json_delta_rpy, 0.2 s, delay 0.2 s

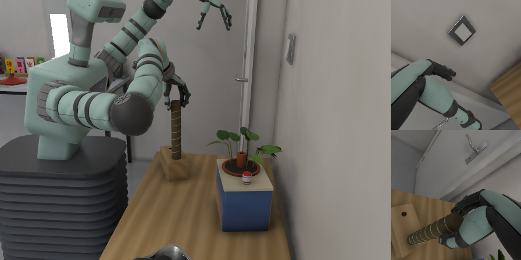R 411 -69 258, 0 0 -100, 69 73 0, 42, tips 12 12 105, 18 66 105, 3 67 105. L 527 80 488, 0 0 -100, -100 0 0, 81, tips 13 10 103, 18 -89 104, 3 -90 105. Base. Camera 504 -1103 569, -3 93 -36, 100 3 1

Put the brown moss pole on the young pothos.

{"right": {"grip": 0.37, "thumb": {"thumb_x": 0.0, "thumb_y": 1.0, "thumb_z": 0.0}, "index": {"index_x": 0.0, "index_y": -1.5, "index_z": 0.0}, "middle": {"middle_x": 0.0, "middle_y": -2.2, "middle_z": 0.0}}}
